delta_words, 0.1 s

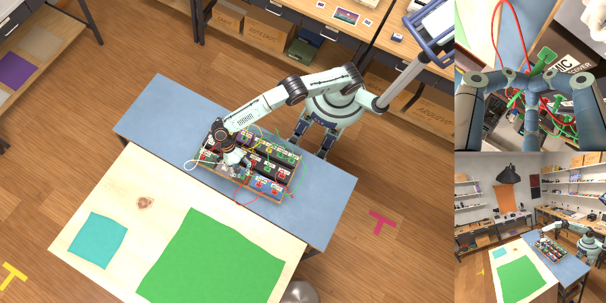R 100 1533 522, 42 76 -50, 54 23 81, 0, tips 0 -8 133, 4 3 131, -8 7 134. Base. Camera 1626, 2 92 38, 100 -2 0

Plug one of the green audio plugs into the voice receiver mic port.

R right 2 down 3 tipaway 0 open 12t500518484i482489481m522484476 B500500500
